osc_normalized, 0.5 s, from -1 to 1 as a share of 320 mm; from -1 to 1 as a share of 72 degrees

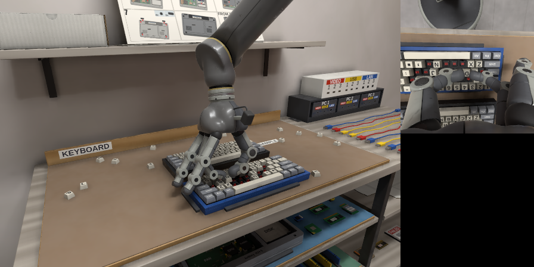R 498 -87 51, -22 16 -96, 42 91 6, 8, tips 0 -18 158, 30 112 168, 0 14 160, -30 112 167. Base. Camera 203 349 352, 61 -71 -35, -76 -65 -2

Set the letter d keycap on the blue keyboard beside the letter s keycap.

[0.001, 0.001, -0.011, 0.000, 0.000, 0.000, 0.88, 0.000, -0.009, 0.003, 0.000, -0.013, 0.013, 0.000, 0.012, 0.005, 0.000, 0.000, 0.000, 0.000, 0.000, 0.000]
